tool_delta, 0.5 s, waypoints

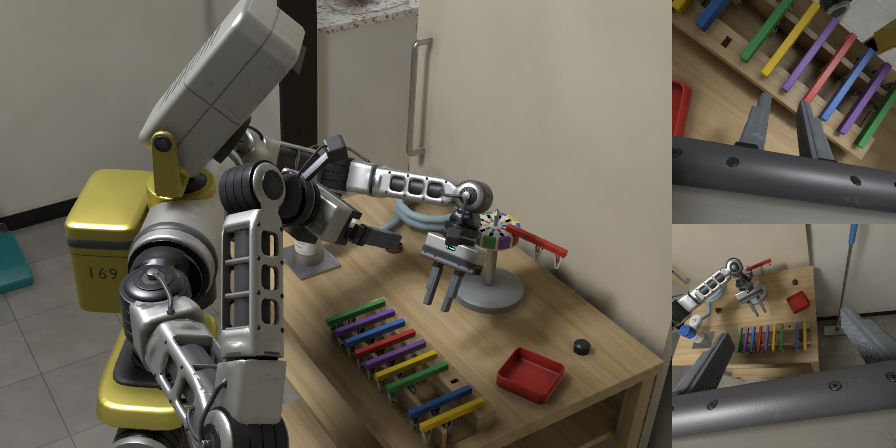R 38 690 1050, 63 55 55, 64 5 -77, 110. L 199 1109 1402, -30 85 -43, -82 0 57, 27. Base. Camera 1236, 0 55 83, 100 -1 0

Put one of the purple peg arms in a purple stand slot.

R500500500 L535518564473500543500 B500500500
